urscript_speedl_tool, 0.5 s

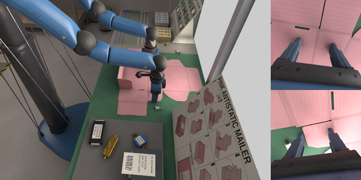R 108 716 648, 0 100 6, 7 -6 100, 61. L 91 716 883, 0 100 0, 100 0 -8, 75. Base. Camera 731, 1 72 69, 100 -1 0

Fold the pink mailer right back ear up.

speedl(in_tool([0.001, 0.009, -0.007, 0.01, 0.00, -0.01]), a=5) # right
rq_move(92) # right
speedl(in_tool([0.000, 0.000, 0.000, 0.00, 0.00, 0.00]), a=5) # left
rq_move(49) # left
set_base([0.000, 0.000, 0.000])
